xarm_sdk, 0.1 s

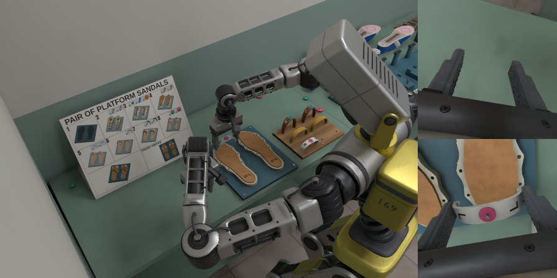R 509 39 82, -1 0 -100, 21 98 0, 82. L 400 280 100, 0 0 -100, 18 98 0, 56. Base. Camera -143 780 1060, 51 -51 -70, -72 -69 -3
right.set_servo_cartesian([508.6, 38.8, 82.0, -179.9, -0.6, 167.9])
right.set_gripper_position(631)
left.set_servo_cartesian([399.9, 280.1, 99.8, 179.8, 0.0, 169.9])
left.set_gripper_position(436)
base.move(0.0, 0.0, 0.0)

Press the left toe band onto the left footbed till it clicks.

right.set_servo_cartesian([516.0, 44.2, 67.3, -180.0, -0.1, 168.0])
right.set_gripper_position(555)
left.set_servo_cartesian([399.8, 280.0, 99.8, 179.9, 0.1, 169.9])
base.move(0.0, 0.1, 0.0)
